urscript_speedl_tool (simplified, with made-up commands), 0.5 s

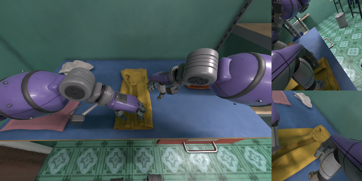R 89 326 271, 0 100 0, -53 0 85, 42, tips 15 18 125, 21 75 125, 4 76 125, -13 76 121. L -16 345 158, 14 99 0, -99 14 -4, 38, tips 15 -21 124, 21 -73 125, 4 -73 125, -13 -74 122. Base. Head 0 49. Camera 1179, 0 75 66, 100 0 0

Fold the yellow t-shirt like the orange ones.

right: speedl(in_tool([0.000, 0.000, 0.000, 0.00, 0.00, 0.00]), a=5)
right: rq_move(144)
right: set_thumb([0.000, 0.000, 0.000])
right: set_index([0.000, 0.000, 0.000])
right: set_middle([0.000, 0.000, 0.000])
right: set_ring([0.000, 0.000, 0.000])
left: speedl(in_tool([-0.072, -0.008, 0.001, 0.00, 0.00, 0.00]), a=5)
left: rq_move(155)
left: set_thumb([0.000, 0.000, 0.000])
left: set_index([0.000, 0.000, 0.000])
left: set_middle([0.000, 0.000, 0.000])
left: set_ring([0.000, 0.000, 0.000])
set_base([-0.070, 0.007, 0.000])
set_head([0.00, 0.00])
